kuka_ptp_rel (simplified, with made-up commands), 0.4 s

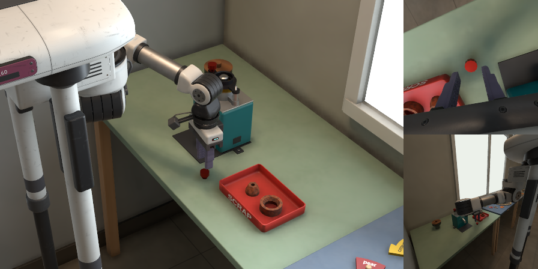R joints -74 87 109 138 106 79 -58, 542 27 65, 0 -1 -100, 13 99 -1, 38. Torso joints 673. Base. Camera -245 -1120 1212, 44 66 -61, 83 -55 2

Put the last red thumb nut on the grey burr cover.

PTP_REL {A1 0.42, A2 -2.73, A3 4.53, A4 -1.95, A5 4.96, A6 -1.48, A7 0.04}
